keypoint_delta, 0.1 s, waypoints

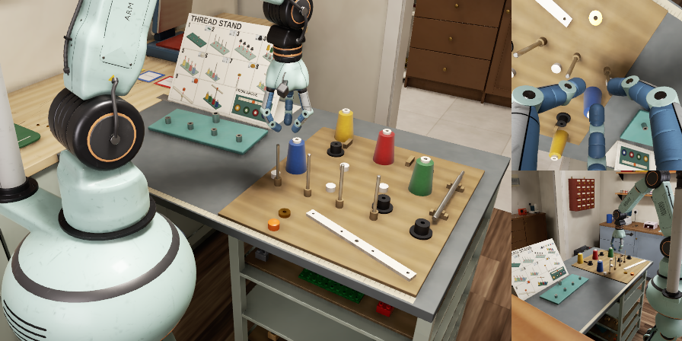R 58 499 992, 0 100 -1, -78 1 63, 27, tips 0 -22 146, 18 11 146, -18 11 146. Base. Camera 707, -1 53 85, 100 2 0

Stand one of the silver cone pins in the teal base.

R493522521503500499497500505t500500500i500500500m500500500 B500500500
